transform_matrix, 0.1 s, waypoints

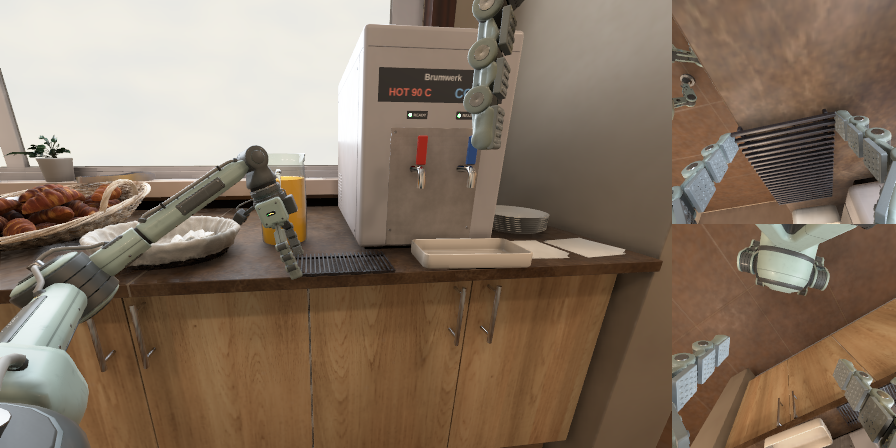R 332 31 256, 0 0 -100, 0 100 0, 116. L 511 476 9, 24 -24 -94, 71 70 0, 109. Camera 140 59 254, 75 61 -26, 63 -77 0
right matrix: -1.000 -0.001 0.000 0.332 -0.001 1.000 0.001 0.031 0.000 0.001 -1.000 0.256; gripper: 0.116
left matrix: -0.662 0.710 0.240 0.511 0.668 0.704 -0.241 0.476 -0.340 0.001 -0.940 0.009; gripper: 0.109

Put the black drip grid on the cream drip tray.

left matrix: -0.672 0.699 0.244 0.509 0.656 0.715 -0.241 0.474 -0.343 -0.003 -0.939 0.019; gripper: 0.093
